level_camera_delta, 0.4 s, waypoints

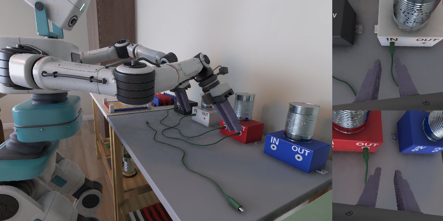R 248 216 608, 53 84 -13, 25 -30 -92, 28. L 105 218 907, 36 90 27, 60 0 -80, 28. Base. Camera 295, 1 25 97, 100 -2 0

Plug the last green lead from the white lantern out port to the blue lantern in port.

R469495418509534496528 L443492484500467501524 B500500500
